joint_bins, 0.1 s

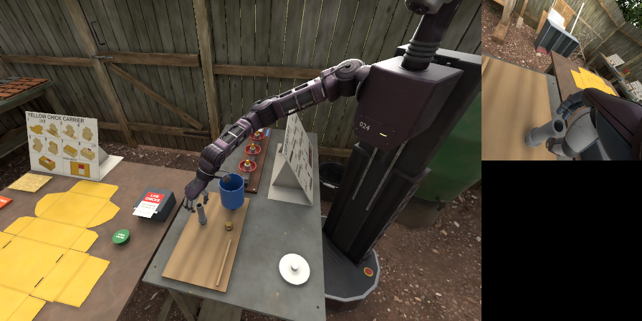R joints 58 36 -65 59 54 -46 19, 648 -235 121, 0 0 -100, 99 11 0, 38, tips 13 14 104, 20 65 105, 5 65 105, -9 34 55, -18 33 50. Torso joints 731. Base. Camera 765 279 758, -38 -66 -65, -85 52 -3

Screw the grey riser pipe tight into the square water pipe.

127 127 128 127 128 130 128 119 128 128 128 128 128 128 128 128 128 128 128 128 128 128 128 128 128 128 128
